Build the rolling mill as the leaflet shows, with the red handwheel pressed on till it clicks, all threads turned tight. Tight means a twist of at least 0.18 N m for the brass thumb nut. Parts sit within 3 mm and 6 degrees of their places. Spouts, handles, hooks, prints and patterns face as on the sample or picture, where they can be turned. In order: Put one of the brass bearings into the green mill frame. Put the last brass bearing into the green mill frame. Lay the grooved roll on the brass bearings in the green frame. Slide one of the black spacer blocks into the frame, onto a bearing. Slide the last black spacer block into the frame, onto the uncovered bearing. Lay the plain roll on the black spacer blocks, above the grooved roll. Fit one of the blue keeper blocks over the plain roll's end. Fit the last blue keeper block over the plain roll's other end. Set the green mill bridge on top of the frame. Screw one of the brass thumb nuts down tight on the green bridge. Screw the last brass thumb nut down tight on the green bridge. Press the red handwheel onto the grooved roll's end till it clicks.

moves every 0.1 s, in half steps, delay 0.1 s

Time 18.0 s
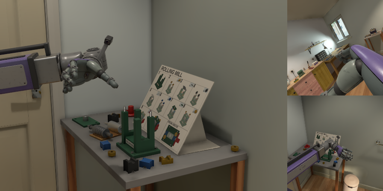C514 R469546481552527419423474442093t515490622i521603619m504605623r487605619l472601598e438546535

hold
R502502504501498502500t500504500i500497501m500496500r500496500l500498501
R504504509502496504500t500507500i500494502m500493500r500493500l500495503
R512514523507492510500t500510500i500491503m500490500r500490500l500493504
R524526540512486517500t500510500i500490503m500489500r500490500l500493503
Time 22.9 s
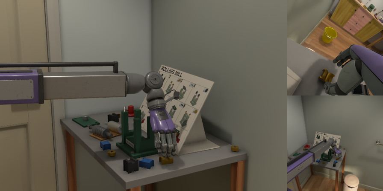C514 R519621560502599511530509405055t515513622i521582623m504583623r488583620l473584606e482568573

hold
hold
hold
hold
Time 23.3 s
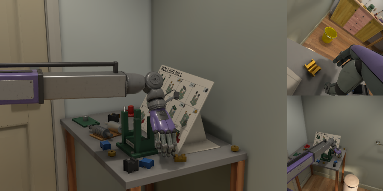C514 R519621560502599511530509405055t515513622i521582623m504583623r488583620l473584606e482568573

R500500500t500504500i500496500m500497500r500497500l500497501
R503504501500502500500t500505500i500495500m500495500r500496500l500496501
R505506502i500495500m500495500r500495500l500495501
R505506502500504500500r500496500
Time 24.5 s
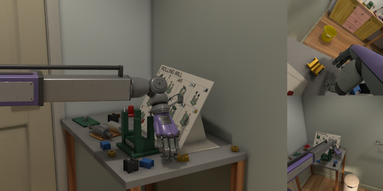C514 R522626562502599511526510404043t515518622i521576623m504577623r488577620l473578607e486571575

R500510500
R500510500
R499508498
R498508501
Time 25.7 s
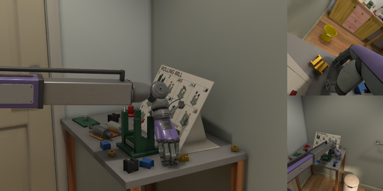C514 R522630563502599510526509404043t515518622i521577623m504577623r488577620l473578607e486576576

hold
hold
R498484494t500497500i500504500m500504500r500503500l500504499
R498468494
R498460494
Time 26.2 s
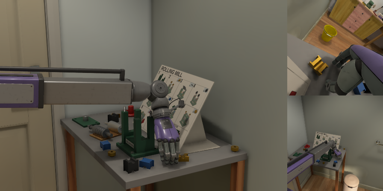C514 R522629562502599511526510404047t515517622i521579623m504579623r488579620l473581606e486575575

R498460494
R497462493
R498466494m500499500
R498478496
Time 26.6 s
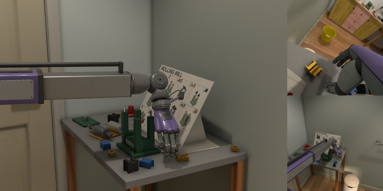C514 R522621561502599511526510404050t515516622i521580623m504581623r488580620l473582606e486568574

hold
hold
R503498501498504496500t500501500i500498500m500498500r500498500l500504499
R508496503498508494500t500504500i500495500m500495500r500495500l500501500
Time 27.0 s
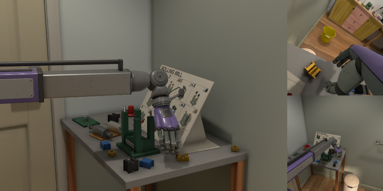C514 R522619561503599510526509404050t515515622i521580623m504580623r488580620l473583606e486566574

R517496508498512490500m500495500l500496501
R524496511496516486500t500503500i500496500l500492502
R530498515495520483500t500502500l500498501
R530504515494522481500l500498500
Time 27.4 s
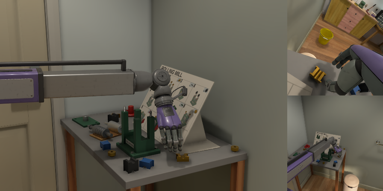C514 R527619563512599507516505401041t515519622i521575623m504575623r488575620l473579607e488567578

R524514509493520483500t500499500i500499500m500499500l500498500
R515524504495514489500t500505499i500496499m500498499
R507522501499508494500t500501500i500499500m500500499l500497501
R502514499i500501500m500501500
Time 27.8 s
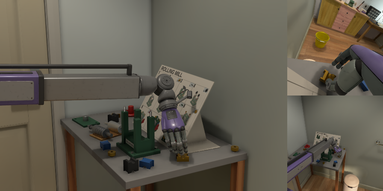C514 R532623565522598501504500400036t515521621i521572623m504573622r488575620l473577607e492572584

Rl500499500
Rl500501500
R499498498
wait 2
R499500498
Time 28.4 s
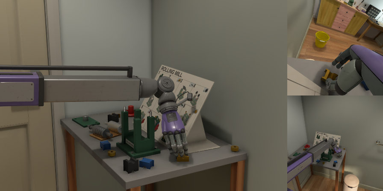C514 R532624565523597501504501400038t515521622i521574623m504575623r488575620l473576607e493574584

R500502500
R502506499
R504510498498500501500
R504514498
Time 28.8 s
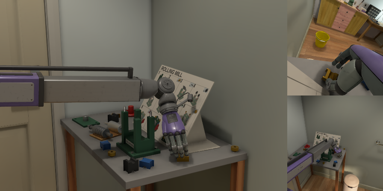C514 R533625566523597501504500400038t515521622i521574623m504575623r488575620l473576607e493575584

R502514499
R502514499
R501512497
R501510497
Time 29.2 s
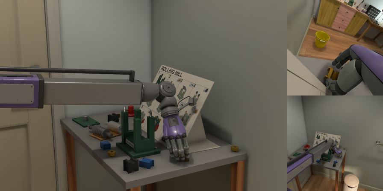C514 R534629566522597501504500400038t515521622i521574623m504575623r488575620l473576607e494578584

R500506500
hold
hold
hold
R499498498t500503500i500498500m500497500r500495500l500496500
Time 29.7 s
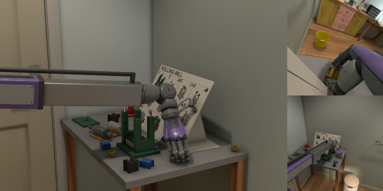C514 R534630566522598501504500400038t515521622i521574623m504575623r488575620l473576607e495579584

R499500498t500505500i500496500m500495500r500494500l500495500
Rr500494500l500495500
Rt500499500i500496500m500495500r500493500l500494500
Ri500496500m500495500r500494500l500493500
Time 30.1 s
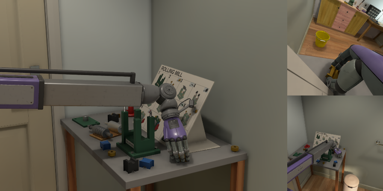C514 R534630566522598501504500400030t515525622i521570623m504570623r488568620l472571608e495579584

Ri500496500m500495500r500493500l500494500
R499498498i500496500m500495500r500493499l500495500
Ri500496500m500495500r500493499l500496500
Ri500495500m500495500r500499500l500497500
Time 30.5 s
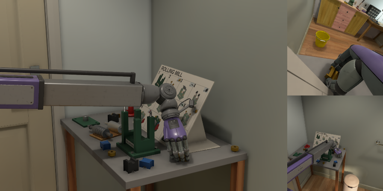C514 R534630566522598500504500400028t515522622i521565623m504563623r487560620l472563608e495579584

Ri500497500m500495500l500497500
Rt500506499m500500499r500499500
Rt500514497i500496499m500499499r500498499
Rt501520495i499492498m500497498r500497499
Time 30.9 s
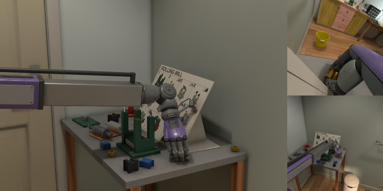C514 R534630566522598501504500400026t516521622i521563623m504561623r487559620l472560608e495579584

Rt501520495i499490498m500495498r500497499
Rt501520495i500489498m500493498l500499500
hold
hold
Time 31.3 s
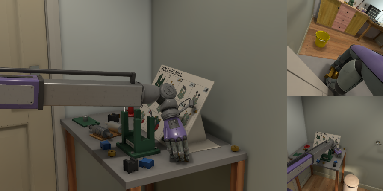C514 R534630566522598500503500400024t516523622i521563623m504561623r487559620l472559608e495579584

R499492498t501520494r501497499
R499482498
R494460496499496498500
R487438495499492498500
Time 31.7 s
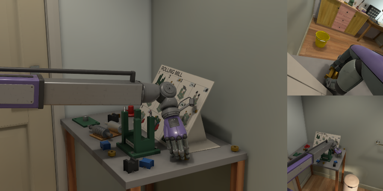C514 R534628566522597501504500400024t516523622i522562623m503561623r488559620l472559608e495578584

R467424495502480499500
R449414498502470499500
R437414505500466500500
R437416516500464500500
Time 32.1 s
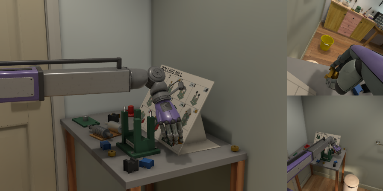C514 R526612565523597505520500402024t516523622i522562623m503561623r488559620l472559608e484565581

R440416523500464500500
R442416527500468500500
R442418532500478500500
R443420533500490500500
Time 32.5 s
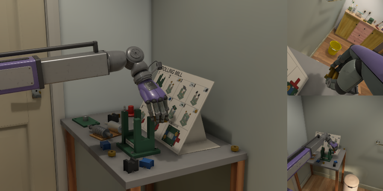C514 R514594571521597510544500410024t516523622i522562623m503561623r488559620l472559608e466550580

R440426539
R441440541
R460488528
R482530510
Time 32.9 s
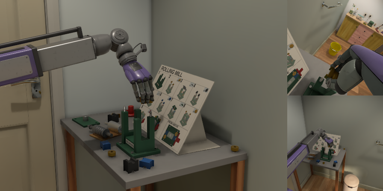C514 R502581579521597510546499411024t516523622i522562623m503561623r488559619l472559608e454538585

R496538502
R499522498
R499508498
hold
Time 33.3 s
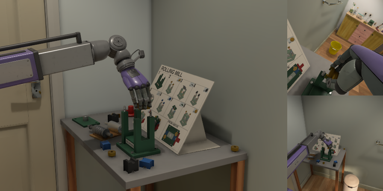C514 R501588580521597510546500411024t516523622i522562623m503561623r488559620l472559608e452543587

hold
hold
R502522490501486502500
R506544484503474503500
R503538488503480503500
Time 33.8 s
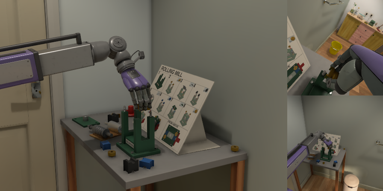C514 R501590580520597511549500413024t516523622i522562623m503561623r488559619l472559608e452545585

R499520494
R498514496
R499516498
R499522498
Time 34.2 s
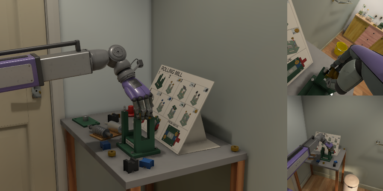C514 R501596579517598514556502418024t516522622i522562623m504561623r488559620l472559608e451550582

R499530498
R498538496
R498542496
R499542498
